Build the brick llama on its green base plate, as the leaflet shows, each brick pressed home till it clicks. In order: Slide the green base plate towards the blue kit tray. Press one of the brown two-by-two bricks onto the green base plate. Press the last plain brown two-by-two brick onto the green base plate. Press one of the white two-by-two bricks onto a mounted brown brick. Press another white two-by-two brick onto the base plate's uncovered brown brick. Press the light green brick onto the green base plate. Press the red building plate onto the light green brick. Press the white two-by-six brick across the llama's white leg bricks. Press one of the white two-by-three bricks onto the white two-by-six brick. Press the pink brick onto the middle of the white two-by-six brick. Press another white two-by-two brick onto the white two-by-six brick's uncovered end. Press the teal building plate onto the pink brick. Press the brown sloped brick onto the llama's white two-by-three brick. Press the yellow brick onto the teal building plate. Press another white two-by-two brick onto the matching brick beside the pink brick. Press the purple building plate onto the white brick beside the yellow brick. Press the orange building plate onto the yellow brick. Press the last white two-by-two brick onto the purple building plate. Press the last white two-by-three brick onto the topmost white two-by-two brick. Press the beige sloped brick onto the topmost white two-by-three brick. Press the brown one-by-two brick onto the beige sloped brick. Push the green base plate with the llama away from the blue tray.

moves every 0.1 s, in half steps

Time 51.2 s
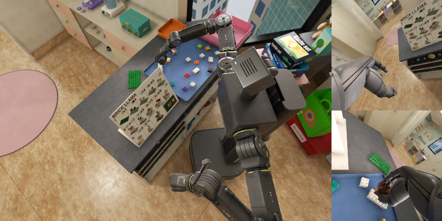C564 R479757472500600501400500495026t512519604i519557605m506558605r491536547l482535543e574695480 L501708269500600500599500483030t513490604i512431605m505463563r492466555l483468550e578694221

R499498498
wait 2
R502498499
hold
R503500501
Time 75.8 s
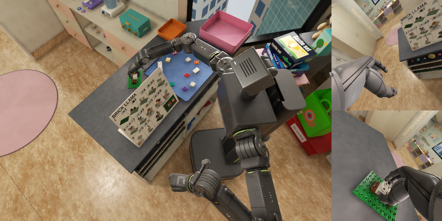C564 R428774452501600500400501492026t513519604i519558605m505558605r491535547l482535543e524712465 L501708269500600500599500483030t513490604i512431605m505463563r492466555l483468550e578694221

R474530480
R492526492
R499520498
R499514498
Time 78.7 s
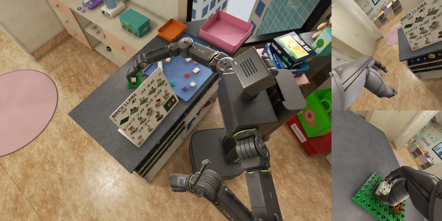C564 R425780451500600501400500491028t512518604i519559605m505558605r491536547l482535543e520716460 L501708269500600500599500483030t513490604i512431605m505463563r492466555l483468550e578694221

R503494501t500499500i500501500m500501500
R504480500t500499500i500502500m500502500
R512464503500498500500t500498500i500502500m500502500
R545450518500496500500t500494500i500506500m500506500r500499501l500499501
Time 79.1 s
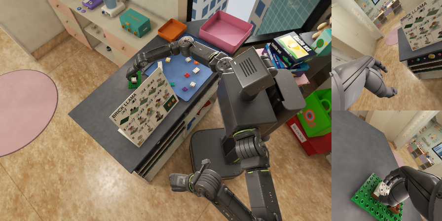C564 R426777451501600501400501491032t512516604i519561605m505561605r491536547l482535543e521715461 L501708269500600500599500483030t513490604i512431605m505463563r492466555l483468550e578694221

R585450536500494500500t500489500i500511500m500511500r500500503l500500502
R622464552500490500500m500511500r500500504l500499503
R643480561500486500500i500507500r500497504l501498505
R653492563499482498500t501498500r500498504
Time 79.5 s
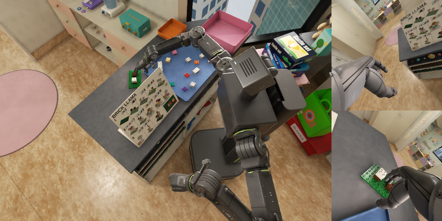C564 R446771460500600502401500485053t512506604i519572605m505572605r491534552l482534547e537709473 L502707269500600500599500483030t513490604i512431605m505463563r492466555l483468550e578695221

R653496563499480498500r500499503l500500502
R653498563499478498500r500501503l500500501
R654498565499478498500r500500502l500500501
R654500565497478499500l501499502e616440512
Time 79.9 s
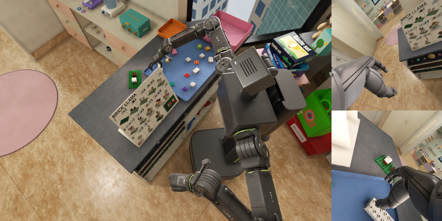C564 R471771470500600502404500473054t513506605i519572605m505573605r491534555l482533549e559698479 L501708269500600500599500483030t513490604i512431605m505463563r492466555l483468550e578694221

R654500567497476499500l500500501e614450502
R654500565497476499500l500500501e615468495
R654500565499476498500
R654500565499476498500
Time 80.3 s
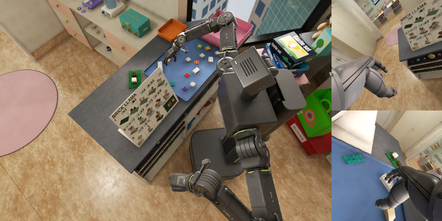C564 R497771481500600502409500460054t513506605i519572605m505573605r491534555l482533550e578691479 L501708269500600500599500483030t513490604i512431605m505463563r492466555l483468550e578694221

R656500564497476499500
R656500564497476499500
R655500562497476499500
R654500565499478498500
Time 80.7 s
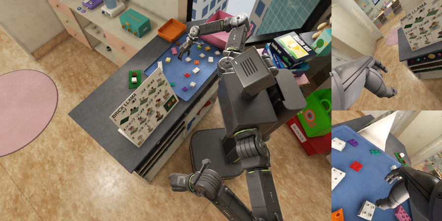C564 R523771492500600501415500447054t513506605i519572605m505573605r491534555l482533550e595692475 L502708269500600500599500483030t513490604i512431605m505463563r492466555l483468550e578694221

R653500563499480498500
R650500562499482498500
R641500560500484500500e543508478
R614500547
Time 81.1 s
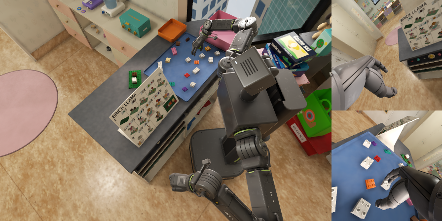C564 R547771503499600500421500439054t513506605i519572605m505573605r491534555l482533550e606694470 L502707269500600500599500483030t513490604i512431605m505463563r492466555l483468550e578694221

R582500535499492498500
R547500519
hold
hold
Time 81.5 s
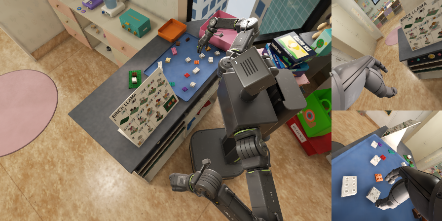C564 R555771506500600500422500437054t513506605i519572605m505573605r491534555l482533550e608695469 L502707269500600500599500483030t513490604i512431605m505463563r492466555l483468550e578694221

hold
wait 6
R498500501
hold
hold
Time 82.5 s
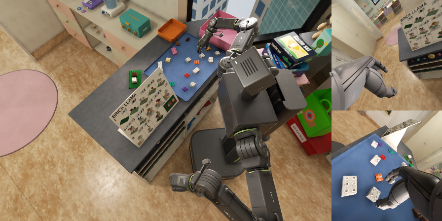C564 R555771506500600500422500437054t513506605i519572605m505573605r491534555l482533550e608695469 L502707269500600500599500483030t513490604i512431605m505463563r492466555l483468550e578694221

hold
hold
R501526497t500505500i501494500m501495500
R501552497501502502500
R501570497m500495500
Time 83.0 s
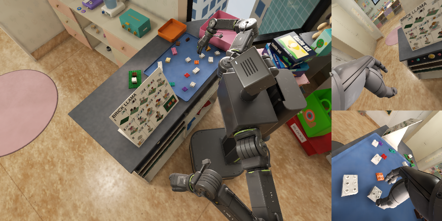C564 R555775506500600500422500437047t513509605i520568605m505569605r491534555l482533550e607697469 L502708269500600500599500483030t513490604i512431605m505463563r492466555l483468550e578694221

R500570500t500504500i500495500m500495500
R500552500t500504500i500495500m500495500
R500534500t500504500i500495500m500495500
R502516499t500504500i500495500m500495500
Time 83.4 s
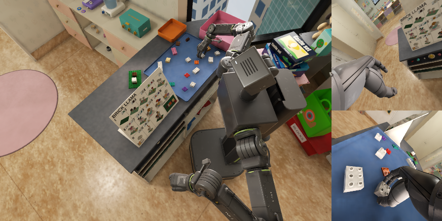C564 R555785506499600500422499438037t513514605i520563605m505564605r491534555l482533550e605703470 L502707269500600500599500483030t513490604i512431605m505463563r492466555l483468550e578694221

Rt500504500i500495500m500495500
Rt500504500i500495500m500495500
Rt500504500i500496500m500495500
Rt499500500i499500500m500495500
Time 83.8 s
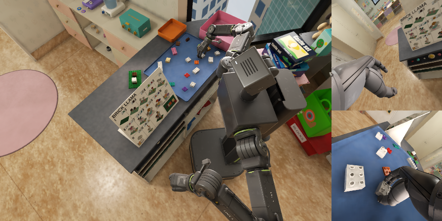C564 R555786506499600500422500438029t513516605i520558605m505558605r491534555l482533550e605704470 L502707269500600500599500483030t513490604i512431605m505463563r492466555l483468550e578694221

Rt500506499i499498499m500498499
Rt501514497i499495499m500496498r500500498l501500498
Rt502522494i499491498m499493497
Rt502522494i499490498m499491497r500500497
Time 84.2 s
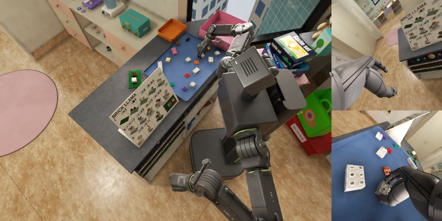C564 R555786506499600500422500438027t513519604i520558605m505558605r491534554l482533548e605704470 L502707269500600500599500483030t513490604i512431605m505463563r492466555l483468550e578694221

Ri499488497m499489496l501500498
Rm500489496r500500498
Rr500500498l500500498
R499490498t501521494r500500498l500500498
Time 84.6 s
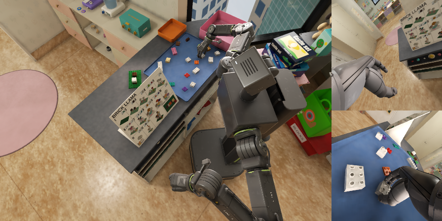C564 R555786506499600500422500438026t513518604i520557605m505558605r492533551l482533546e605704470 L502707269500600500599500483030t513490604i512431605m505463563r492466555l483468550e578694221

R499472498
R482450493r500500498l500500498
R447430483500504500500e499452503 Le498500501
R408430472500508500500
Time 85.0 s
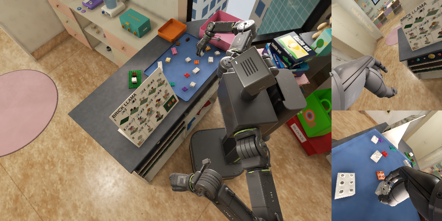C564 R550777505500600501421500439026t513518604i520557605m505558605r492533549l482533544e606699470 L502707269500600500599500483030t513490604i512431605m505463563r492466555l483468550e578694221

R372450461500512500500t502521494r500501499l500501499
R352472454500516500500
R342486450498520501500
R339490449499522503500
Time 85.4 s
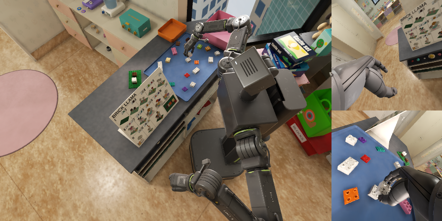C564 R525772497501600501416501446026t513518604i520557605m505558605r492534548l482534544e598694474 L502707269500600500599500483030t513490604i512431605m505463563r492466555l483468550e578694221

R339492449499524503500r500501499l500501499
R341492448501526502500
R341492448501526502500
R339492449501526502500
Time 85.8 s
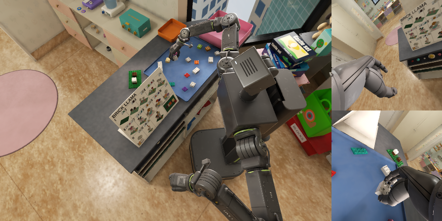C564 R498771489501600501409501459026t513518604i520557605m505558605r492535548l482535543e582693478 L502708269500600500599500483030t513490604i512431605m505463563r492466555l483468550e578694221

R339492449500528504500r500501499
R339492449500528504500
R339492449502528504500
R340492451501526502500
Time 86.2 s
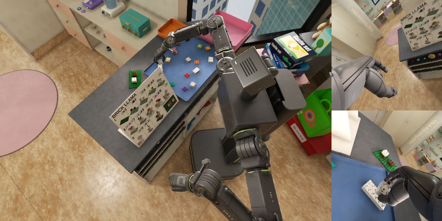C564 R471770481501600500403501474026t513518604i520557605m505558605r492536547l482535543e563697480 L501708269500600500599500483030t513490604i512431605m505463563r492466555l483468550e578694221

R340492451501526502500
R340494451501524502500
R340498451502524504500
R343504452503520503500
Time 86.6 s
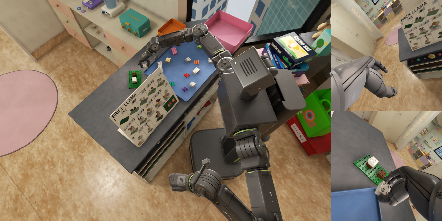C564 R444770472500600499401500487026t513518604i520557605m505558605r492536547l482535543e541706475 L501708269500600500599500483030t513490604i512431605m505463563r492466555l483468550e578694221

R348514454503518503500e354538417
R380526462503514501500
R425536477
R468538492503506503500
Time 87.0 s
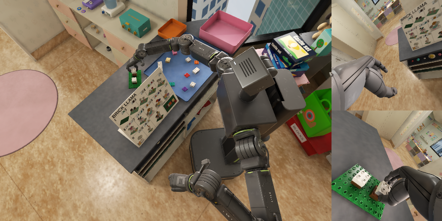C564 R425775466501600500400501494026t513518604i520557605m505558605r492536547l482535543e521712462 L501708269500600500599500483030t513490604i512431605m505463563r492466555l483468550e578694221

R494534501t503521494
R502524504
R502516504
R502512499
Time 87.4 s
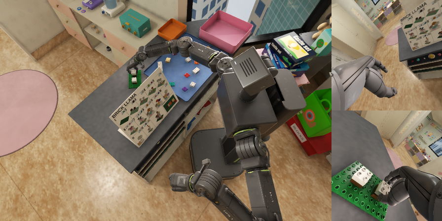C564 R425779467500600501400500495026t514518604i520557605m505557605r492536547l482535543e519715460 L502708269500600500599500483030t513490604i512431605m505463563r492466555l483468550e578695221

hold
R502502499
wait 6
R502500499
R503496501
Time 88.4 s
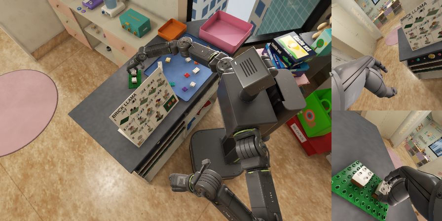C564 R425779467499600501400499495026t513518604i520557605m505557605r492536547l482535543e519715459 L502708269500600500599500483030t513490604i512431605m505463563r492466555l483468550e578694221

R503496501500496500500
R502496504500492500500
R503498503
R503500501
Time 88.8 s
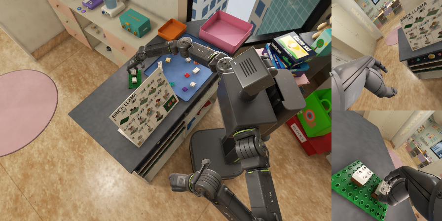C564 R425779467500600501400500492026t514518604i520557605m505557605r492536547l482535543e519715459 L501708269500600500599500483030t513490604i512431605m505463563r492466555l483468550e578694221

R502504499
R502508499
R503512501
R503516501
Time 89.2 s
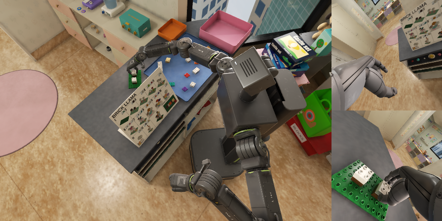C564 R425780467499600501400499492026t514518604i520557605m505557605r492536547l482535543e518716459 L502708269500600500599500483030t513490604i512431605m505463563r492466555l483468550e578694221

R503518501
R503518501
R503516501m500491497
hold
hold
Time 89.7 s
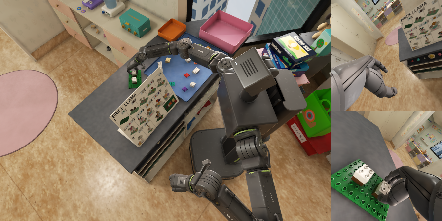C564 R425781467499600501400499492026t514518604i520557605m506557605r492536547l482535543e518716458 L502708269500600500599500483030t513490604i512431605m505463563r492466555l483468550e578694221

R503506501t501511498i499494499m499495499
R503498501t500499500i500499500m499500500
Ri500501500m500501500
R503496501t500499500i500502500m500502500
R505480502t500499500i500502500m500502500
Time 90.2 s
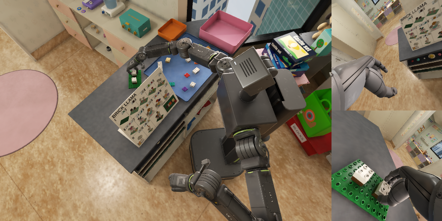C564 R424781467500600501400500492030t514516604i520558605m506559605r492536547l482535543e518716459 L501708269500600500599500483030t513490604i512431605m505463563r492466555l483468550e578694221

R513462505t500498500i500503500m500503500
R546448522500504500500t500492500i500509500m500508500r500500502l500499503
R584448540498506501500t499490500i500513500m500512500r500499503
R621462559498510501500r500498506l501498505
